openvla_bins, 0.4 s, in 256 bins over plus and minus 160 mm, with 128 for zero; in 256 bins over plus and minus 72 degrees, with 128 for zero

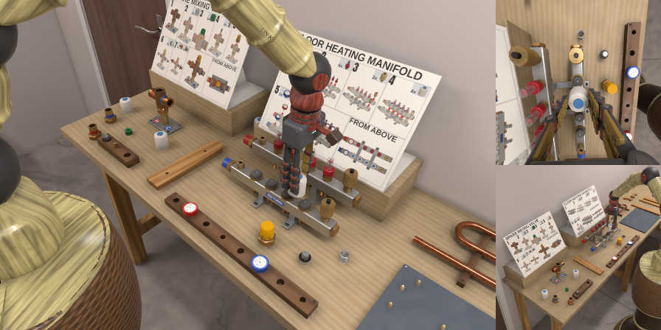R 121 33 901, 0 76 65, -69 47 -55, 41. Base. Camera 760, 0 -76 -65

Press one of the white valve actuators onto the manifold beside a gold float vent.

143 140 120 128 128 128 61 128 128 128
